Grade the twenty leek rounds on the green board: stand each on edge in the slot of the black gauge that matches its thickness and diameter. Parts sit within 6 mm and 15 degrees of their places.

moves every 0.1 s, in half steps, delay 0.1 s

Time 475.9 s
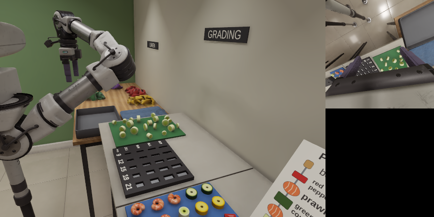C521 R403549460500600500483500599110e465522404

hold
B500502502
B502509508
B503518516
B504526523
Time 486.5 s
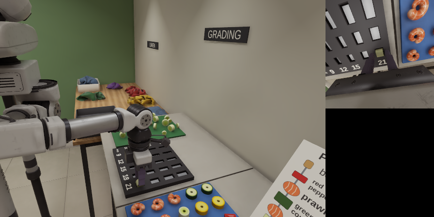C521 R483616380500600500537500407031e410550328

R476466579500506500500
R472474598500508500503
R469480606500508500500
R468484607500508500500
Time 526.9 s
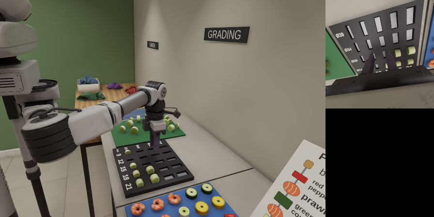C521 R494606416500600500537500407031e441554341

R515490608
R515492611
R516494609503502499500
R516496609
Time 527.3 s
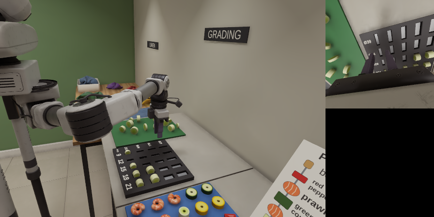C521 R498604439500600499536500407031e457550356

R516496609500502500500e559500591
R515498611
R515500611
R515500608501502498500
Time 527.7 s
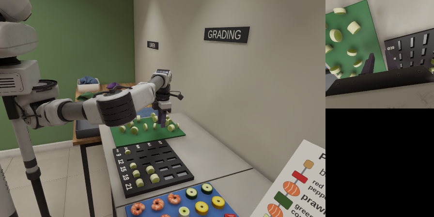C521 R501603462499600499535500406031e469549376

R515500608
R516502609
R516506609
R516508609
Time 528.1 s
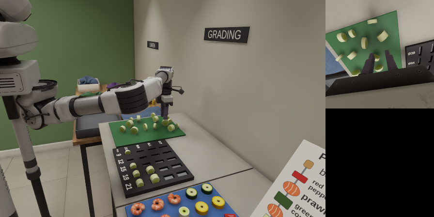C521 R505604485500600499534500406031e476549397

R516510607501502498500
R517514605
R514516591
R510518570
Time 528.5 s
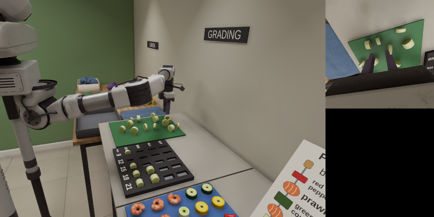C521 R508606507500600499533499406031e478551420

R508516543
R506514520
R503510507500502500500
hold
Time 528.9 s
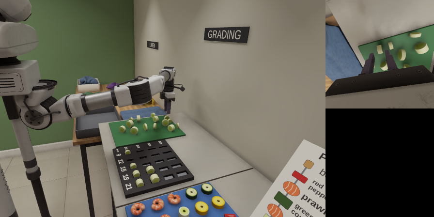C521 R509609515500600499533499406031e477553431

hold
hold
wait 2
R499512497
R499524497
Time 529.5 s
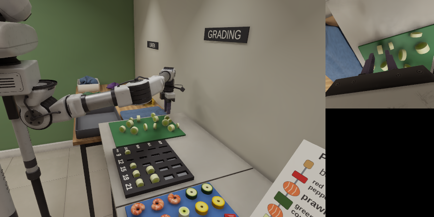C521 R509610515500600499532499405031e477554431

R499534497
R500532500
R500524500
R500516500500500500481
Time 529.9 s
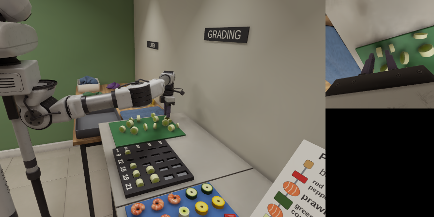C521 R509615514500600499532499405031e478556430

R500510500
R500506500
hold
hold
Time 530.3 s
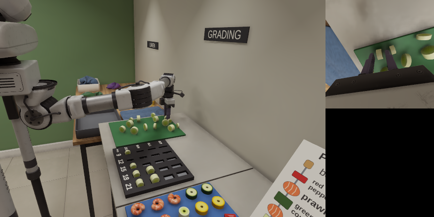C521 R509618514500600499532499405031e478557430

R502500501
hold
R500500500
R500500500500500500497
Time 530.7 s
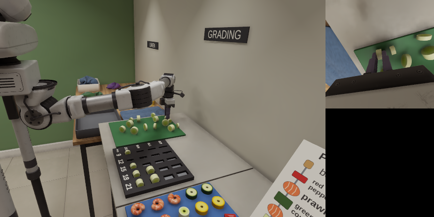C521 R509618514500600499532499405014e478558431

hold
R500500500
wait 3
R500486500
R499472497
R496458483
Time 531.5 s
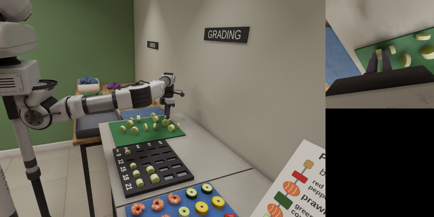C521 R509616514500600499532499405014e478557430

R493456462
R488458433500498500500
R481464410
R480474396
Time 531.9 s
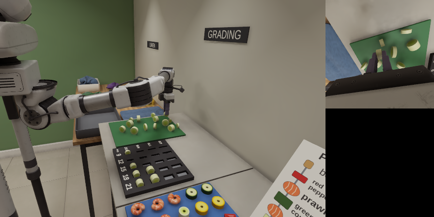C521 R507608505500600500533499406014e478552422

R480480393e494492390
R478488392499498502500e486496390
R476490391
R476494391
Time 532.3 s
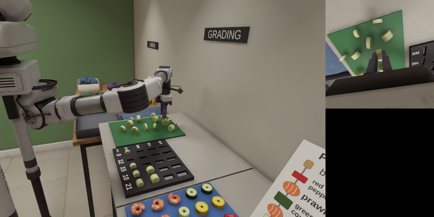C521 R503604483500600500534500406014e477549400

R479496390500498500500
R479498390
R479500390
R478502392499498502500
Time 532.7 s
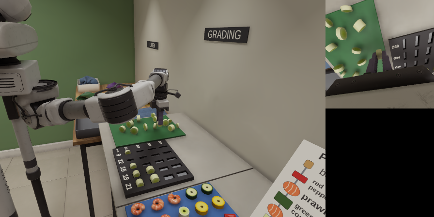C521 R498603460501600500535500406014e470548378

R478504392
R476506391
R478506392
R478510392499498502500
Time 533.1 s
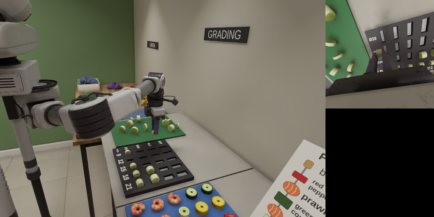C521 R493604438500600500536500407014e458549358

R479516395
R479520397500498500500e421528429
R481526403
R486530425
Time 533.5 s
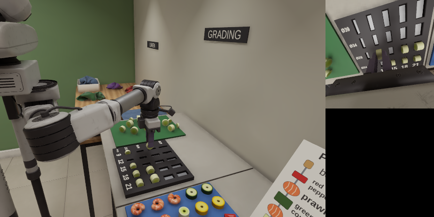C521 R489607416500600501537501407014e442553342

R489532453
R497524479
R500516493
hold
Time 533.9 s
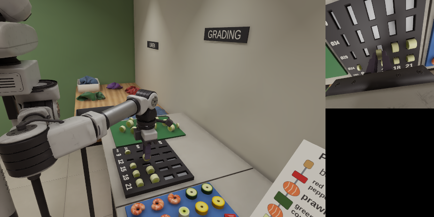C521 R487613407500600501537500407014e433558335

hold
R500500500
hold
R500502500
R500506500
R500514500
